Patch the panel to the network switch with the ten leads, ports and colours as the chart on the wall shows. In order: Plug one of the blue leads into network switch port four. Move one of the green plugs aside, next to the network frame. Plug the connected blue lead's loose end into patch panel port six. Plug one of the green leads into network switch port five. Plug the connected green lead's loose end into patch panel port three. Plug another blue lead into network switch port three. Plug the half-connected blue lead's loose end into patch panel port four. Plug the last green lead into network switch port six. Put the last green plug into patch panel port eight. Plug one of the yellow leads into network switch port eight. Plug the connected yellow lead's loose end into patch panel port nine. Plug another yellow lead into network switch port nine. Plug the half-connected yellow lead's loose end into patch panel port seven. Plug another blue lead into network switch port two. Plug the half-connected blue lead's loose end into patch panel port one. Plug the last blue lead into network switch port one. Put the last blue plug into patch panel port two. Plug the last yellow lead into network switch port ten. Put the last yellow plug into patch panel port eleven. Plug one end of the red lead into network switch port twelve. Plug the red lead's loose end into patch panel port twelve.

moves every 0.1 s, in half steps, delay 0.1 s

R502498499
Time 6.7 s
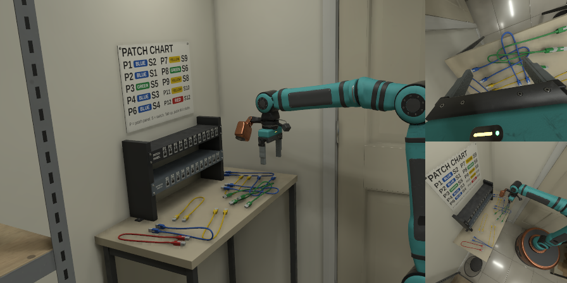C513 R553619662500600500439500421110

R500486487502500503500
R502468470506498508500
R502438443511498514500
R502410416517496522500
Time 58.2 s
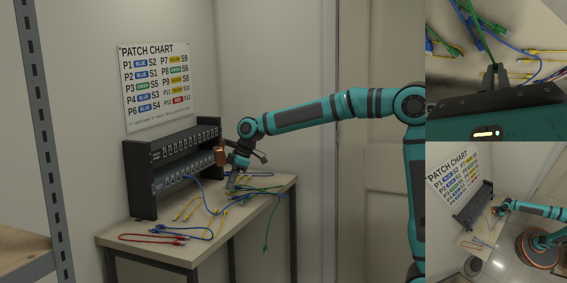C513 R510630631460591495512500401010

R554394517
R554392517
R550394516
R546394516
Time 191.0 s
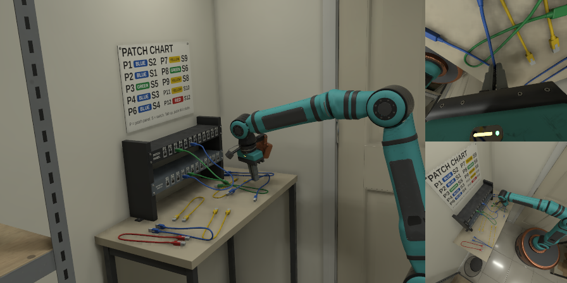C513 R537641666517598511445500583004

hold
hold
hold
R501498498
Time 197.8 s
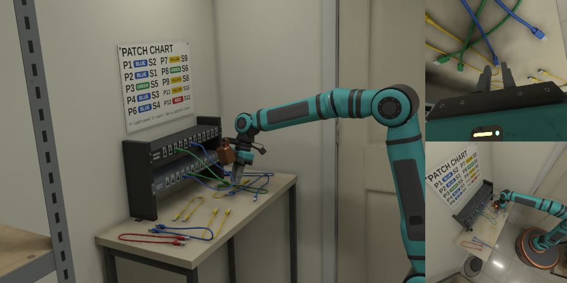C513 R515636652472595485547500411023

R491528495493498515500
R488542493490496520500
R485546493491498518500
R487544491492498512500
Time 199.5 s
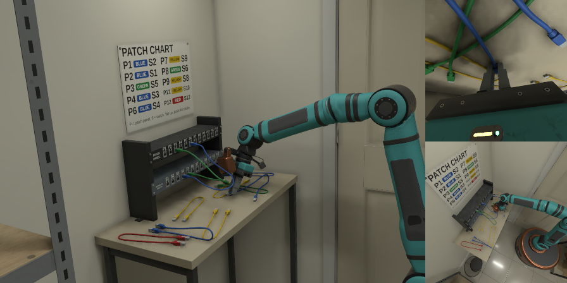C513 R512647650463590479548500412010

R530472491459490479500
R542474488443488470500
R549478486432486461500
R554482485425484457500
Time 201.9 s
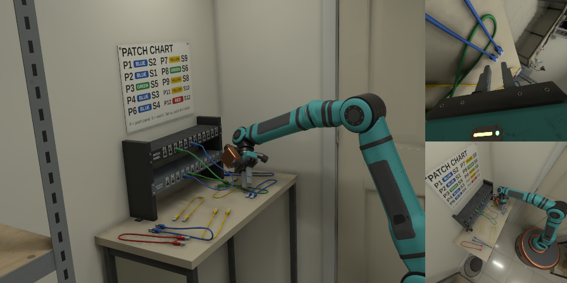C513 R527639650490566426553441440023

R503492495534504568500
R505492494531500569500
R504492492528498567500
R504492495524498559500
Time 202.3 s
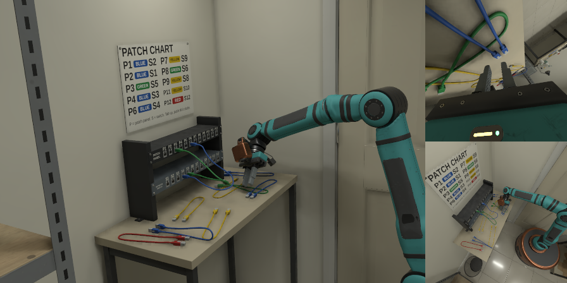C513 R527638649463569438568474431023

R504494495518498549500
R502496496512498531500
hold
hold
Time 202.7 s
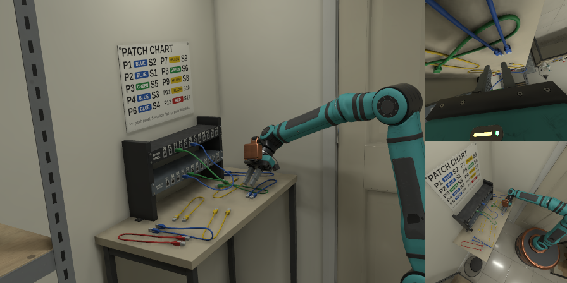C513 R528638649447563443573499431023

hold
hold
hold
hold
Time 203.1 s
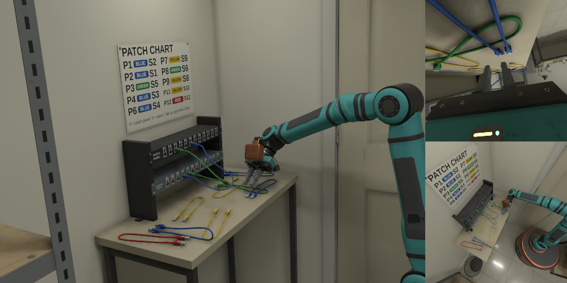C513 R528638649447563444573500431023

R505492497500484500500
R508488494500468500500
R513486494500456500500
R512486493500454500500
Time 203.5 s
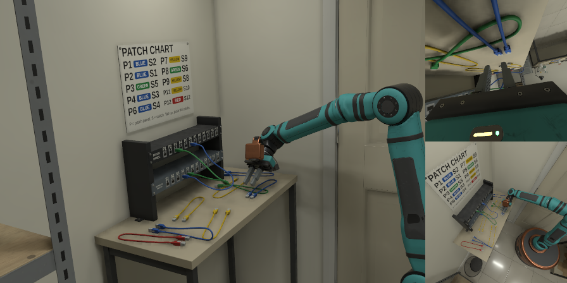C513 R528637648452563439579500438023

R511488495500466500500
R507492495498480501500
hold
hold
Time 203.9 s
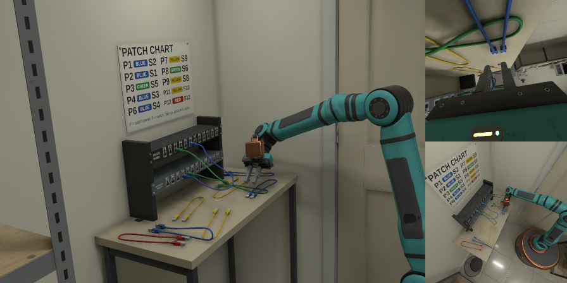C513 R530636648463563431588500453023

R501498497500498500500
hold
R500502500502500499500
R501518502507500496500
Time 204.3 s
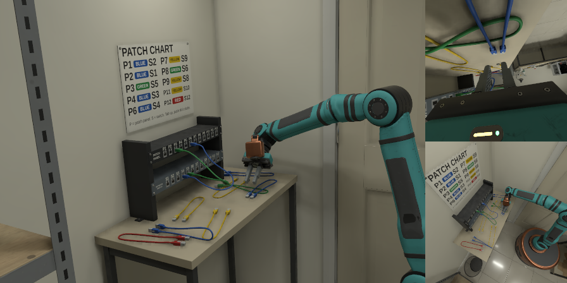C513 R530636648464563431589500454023

R500536506513498494500
R500548506514498491500
R500550506513498494500
R506540500509500495500
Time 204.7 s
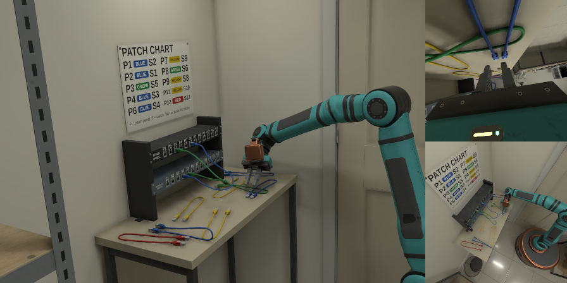C513 R530641649467568434589500455023

R513526496
R520512491
R522500489
R510484492
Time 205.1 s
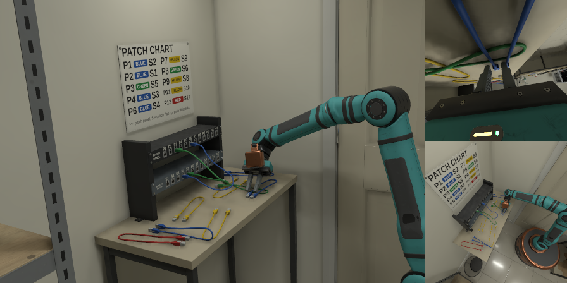C513 R532646648468570436589500455023

R497468497
R486456496
R482452496
R487462494
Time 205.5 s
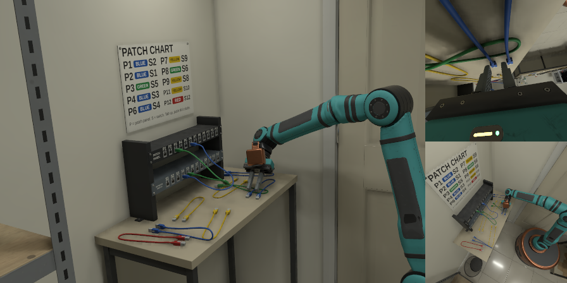C513 R531641648468570436589500455023

hold
hold
R499496498
hold
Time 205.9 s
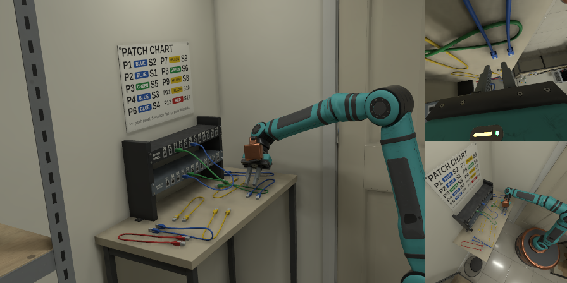C513 R530638647468570436589500455023

hold
R497516491495500504500
R495534485491500505500
R494548481491500505500
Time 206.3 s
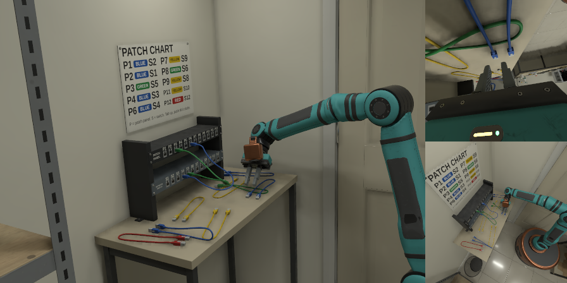C513 R529639647467569436589500455023

R494544483
R498530486
hold
hold
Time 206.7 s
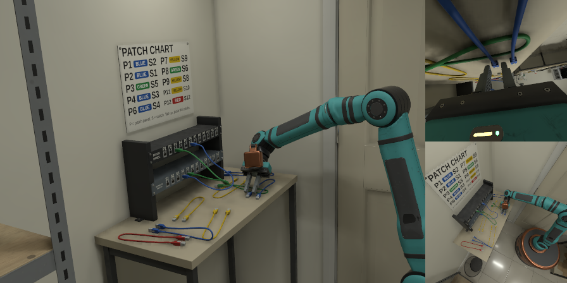C513 R529646644466566433589500455023

R499500498
R500498500500500500477
hold
hold
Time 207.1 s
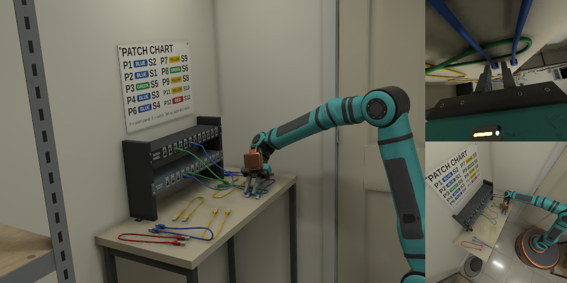C513 R528646644466566433589500455013

hold
R501498497
hold
hold
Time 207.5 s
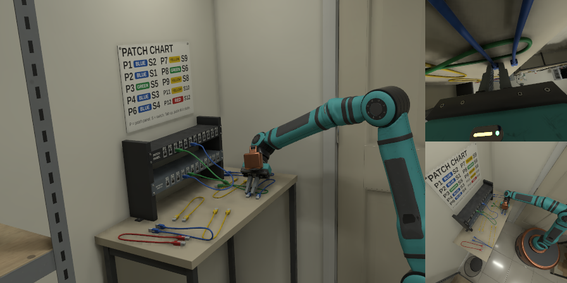C513 R528646644466566433589500455013

R501494497
R499474498
R500446500500502500500
R496410501500508500500
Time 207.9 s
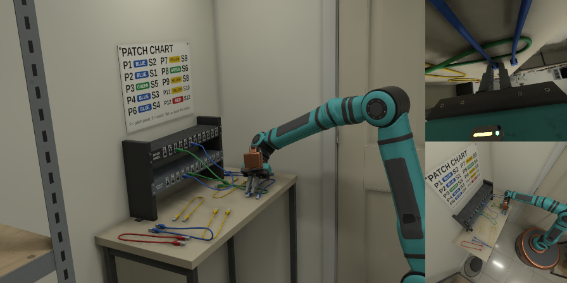C513 R528645644466566433589500455013

R493382504500518500500
R485356507499532503500
R481340511499548503500
R477328512499560503500
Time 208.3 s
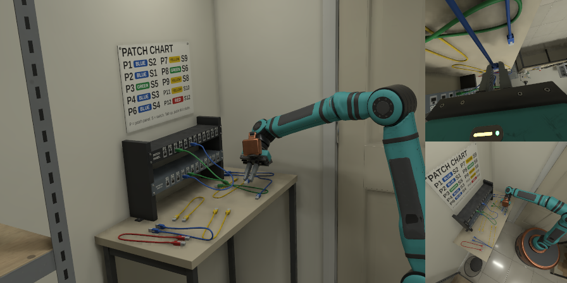C513 R527627645459566437584500445013

R477320511499568503500
R478316511499574503500
R484314509500580503500
R491314505498584504500
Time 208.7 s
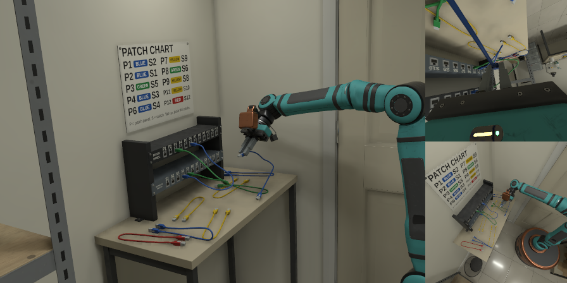C513 R523599648439566455559499419013

R497312503500588506500
R500312500501590506500
R500316496502592505500
R492334482502590505500
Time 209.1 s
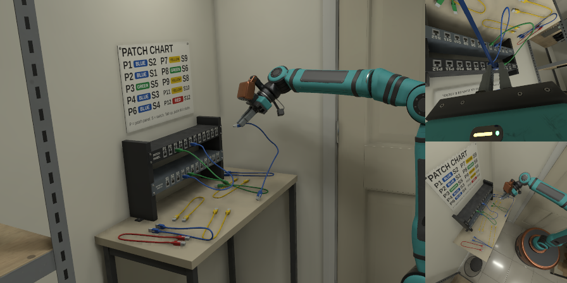C513 R522571648425565487516499401013

R482356466503586505500
R467382443503578505500
R454412419502570506500
R439436397502560506500
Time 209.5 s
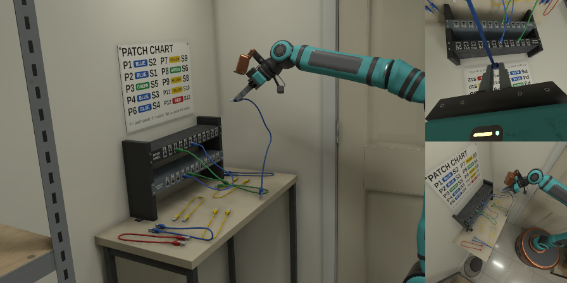C513 R519549643427565522471500404013

R429458377503544504500
R420474364503528503500
R413486360
R407494360
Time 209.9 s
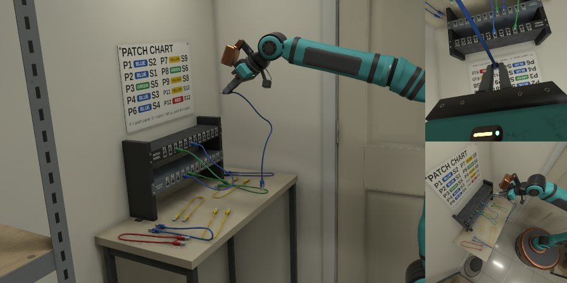C513 R508543624434563540449501414013

R393500372
R377504388
R361508414
R350512440
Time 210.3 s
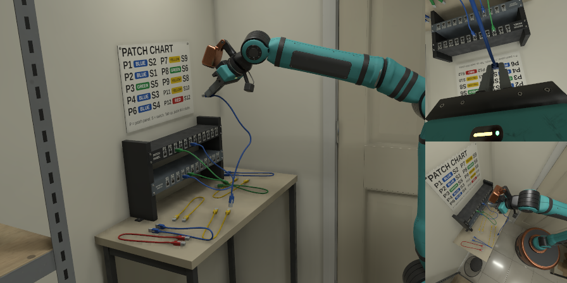C513 R490543605434563541448501415013

R346514461
R352514476
R376510486
R406506493
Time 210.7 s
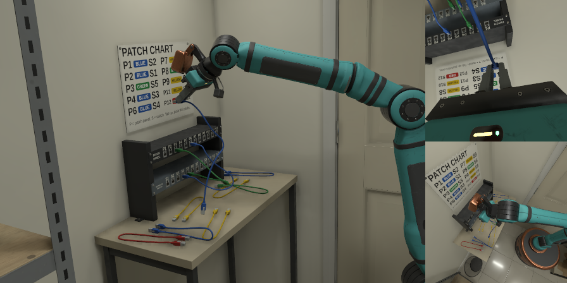C513 R466546598434563541448501415013

R446502494
R475498497
hold
hold
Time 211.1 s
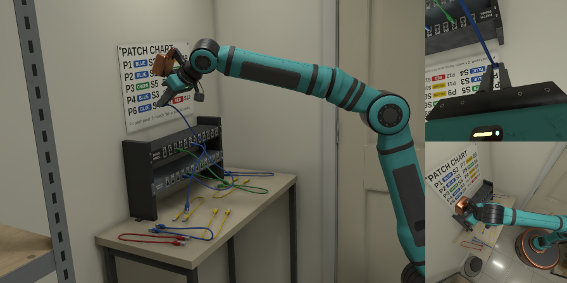C513 R456547597434563541448501415013

hold
R503498501
hold
R505496502
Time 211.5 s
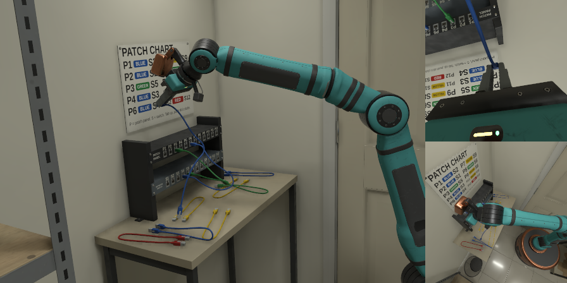C513 R456547597434563541448500415013

R506496504
hold
hold
hold
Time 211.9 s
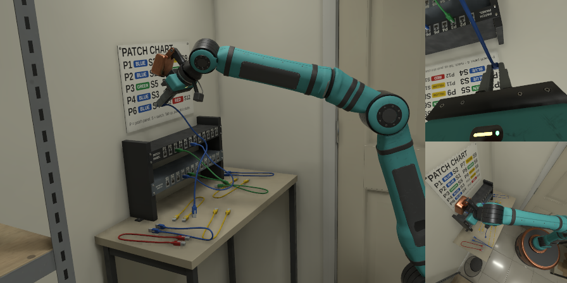C513 R456547598434563541448500415013

hold
hold
hold
hold
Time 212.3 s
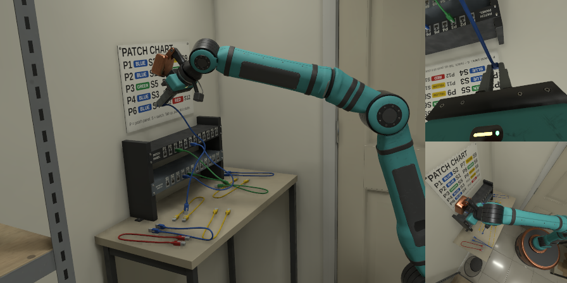C513 R456547598434563541448500415013

hold
hold
hold
hold
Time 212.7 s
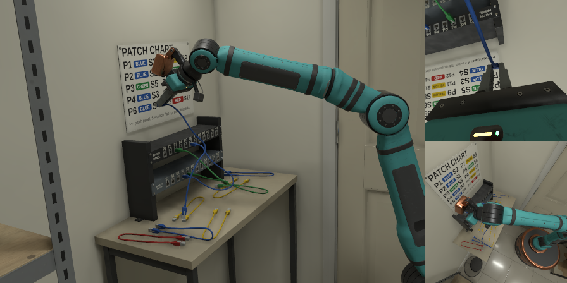C513 R456547598434563541448500415013

hold
hold
hold
E505500
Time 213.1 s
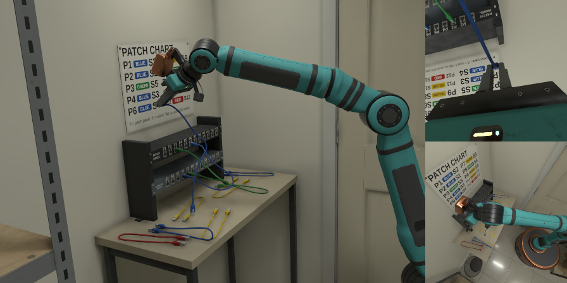C513 R456547598434563541448500415013

E526500
E557500
E586500
E600500
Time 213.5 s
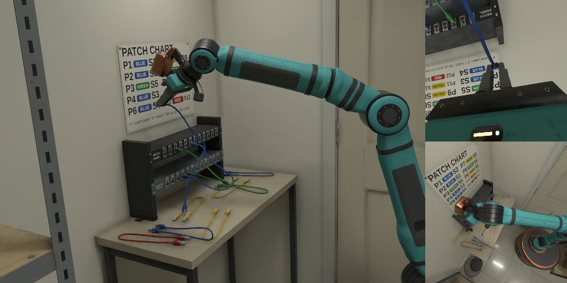C513 R456547598434563541448500415013

E591500
E563500
hold
hold
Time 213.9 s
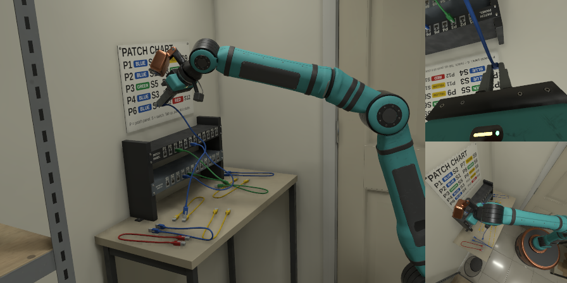C513 R456547598434563541448501415013

hold
hold
hold
hold
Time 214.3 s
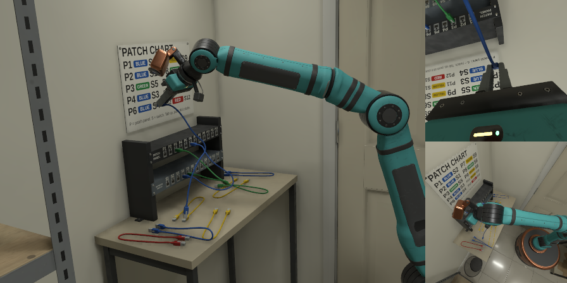C513 R456547598434563541448500415013

hold
R504522500
R504550500500502502500
R508582503502504504500
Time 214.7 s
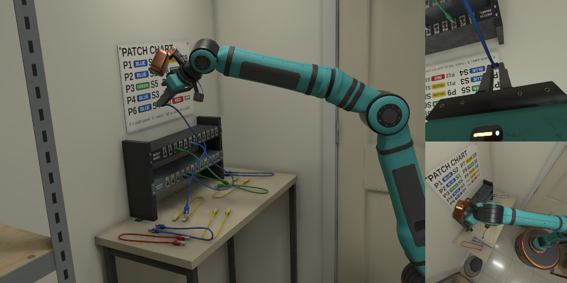C513 R456548598434563541448500415013

R514604503
R526620508502502502500
R535628512
R539634514
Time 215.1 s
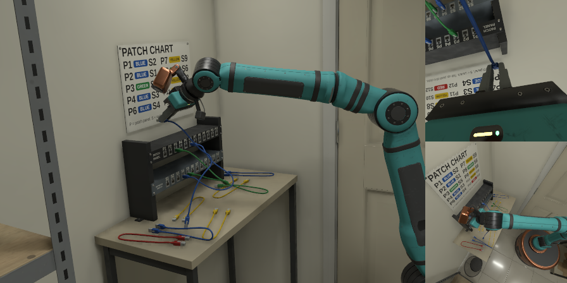C513 R458565599433561543447500415013

R537640516500500500500
R527646516
R517652515
R509654515
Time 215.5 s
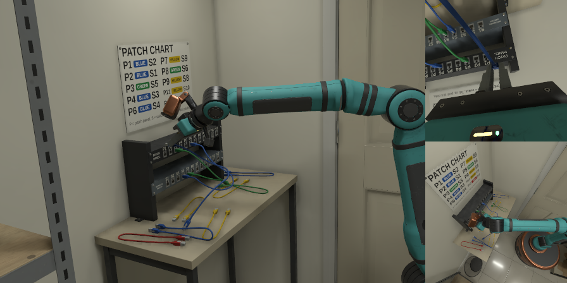C513 R463587601433560543447501415013

R505654516
R512642533
R525622553
R542584578
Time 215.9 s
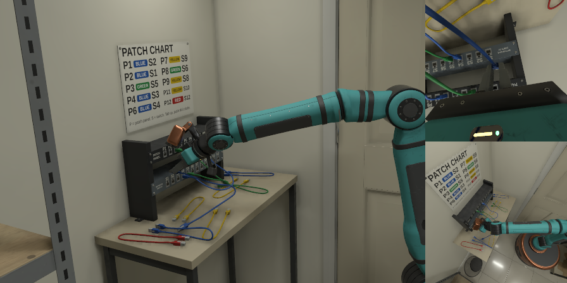C513 R464611605433561543446501416013

R551550595
R541522594
R523510583
R509504557
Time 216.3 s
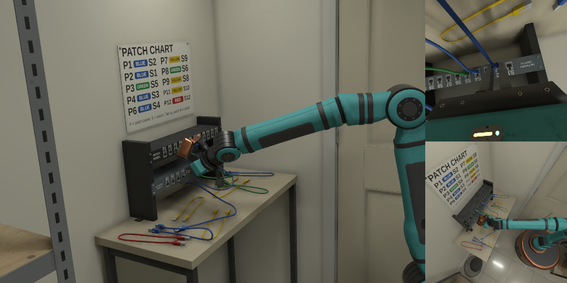C513 R470620618433561542447500415013

hold
hold
hold
hold
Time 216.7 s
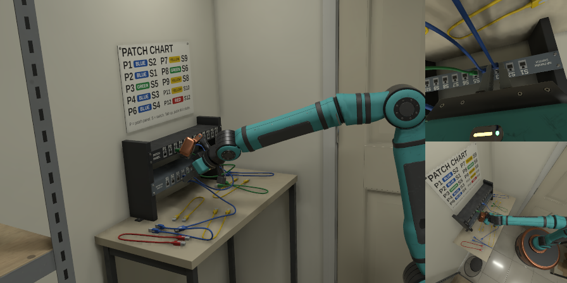C513 R470621624433561543446501416013

hold
R500496502
R496496504500500502500
R494496506
R490496507
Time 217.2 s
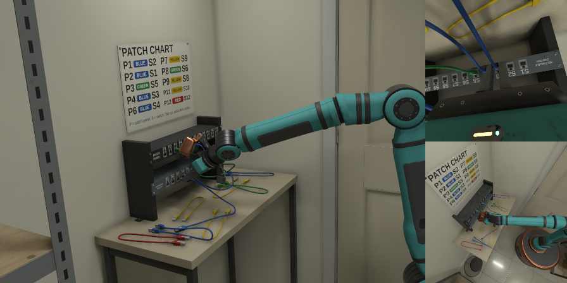C513 R470621624433561543446500416013

R489496509
R489496509
R489498509
R490498507
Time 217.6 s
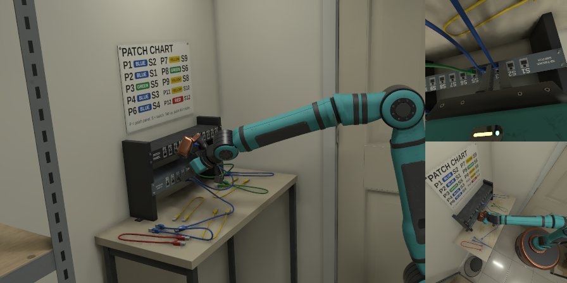C513 R468620626433560543446500416013

R490498507
hold
hold
hold
